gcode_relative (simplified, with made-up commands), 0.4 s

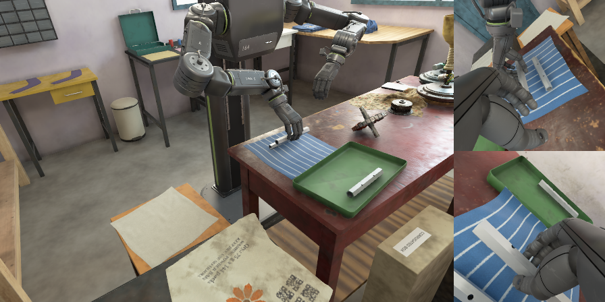R 400 -91 811, 0 5 -100, 100 5 0, 16, tips 13 26 104, 18 56 105, 3 54 105, -10 54 102, -23 52 92. L 359 100 896, 0 0 -100, -9 100 0, 26, tips 12 -20 105, 18 -58 105, 3 -59 105, -10 -59 102, -23 -61 92. Base. Camera 1007 -778 1305, -71 48 -52, 59 80 -7

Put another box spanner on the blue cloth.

T1 G91 G1 X-0.9 Y0.0 Z-24.1 A0.1 B-0.2 C-0.1 S1.9
T1 M100 (thumb) 0.1 -4.3 1.2
T1 M100 (index) 0.1 2.4 0.5
T2 G91 G1 X0.0 Y0.0 Z0.0 A0.0 B0.0 C0.0 S25.8
